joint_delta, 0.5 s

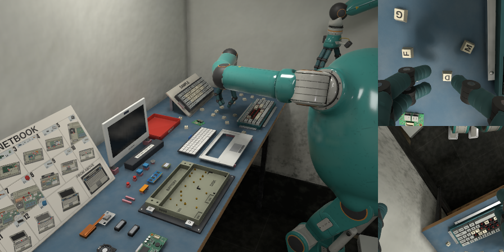R joints 18 141 22 134 -40 68 140, 290 -231 263, 0 0 -100, 0 100 0, 126, tips 0 -75 146, 12 74 147, -12 74 147. L joints 96 36 -68 67 -100 89 -113, 599 88 70, 4 2 -100, -96 -27 -5, 23, tips 0 21 146, 12 -20 147, -12 -19 147. Torso joints 440. Base. Camera -483 1072 710, 72 -51 -46, -58 -81 -2

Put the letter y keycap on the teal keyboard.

R499500500500500500500500 L487465506321506479606501t500500500i500500500m500500500 B500500500
